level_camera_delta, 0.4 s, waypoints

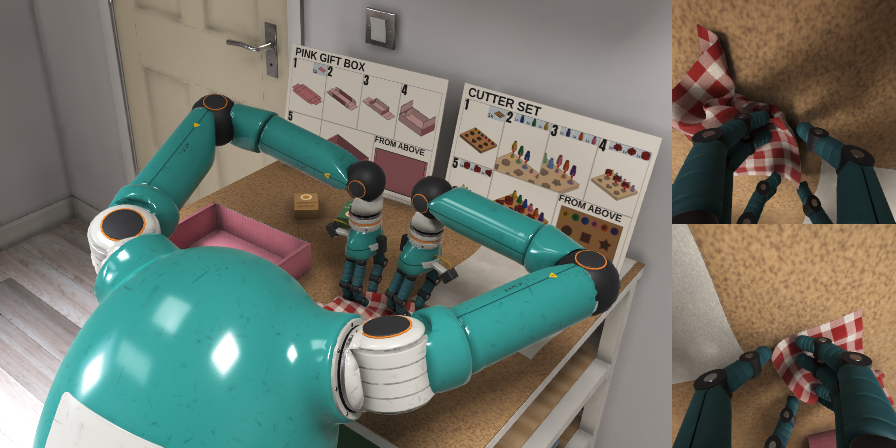R 140 866 1110, -10 99 3, -76 -6 -65, 26, tips 0 -23 146, 12 21 147, -12 21 147. L 59 870 1157, 3 100 -3, 59 1 81, 28, tips 0 23 146, 12 -24 146, -12 -21 146. Base. Camera 897, 0 53 85, 100 0 0

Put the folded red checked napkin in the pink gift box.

R500480500500501500507t500497500i500503500m500503500 L501478500500501500508t500504500i500497500m500495500 B500500500
